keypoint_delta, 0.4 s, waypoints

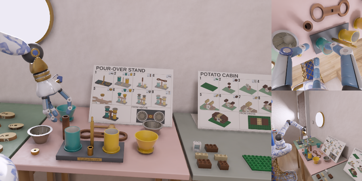R -279 392 881, 33 94 3, 68 -21 -70, 50, tips 0 -32 146, 29 17 146, -29 17 146. Base. Camera 537, 2 30 95, 100 -5 0

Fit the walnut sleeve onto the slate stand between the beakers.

R541494562426500482427527504t500505499i494497499m506497499 B500501500
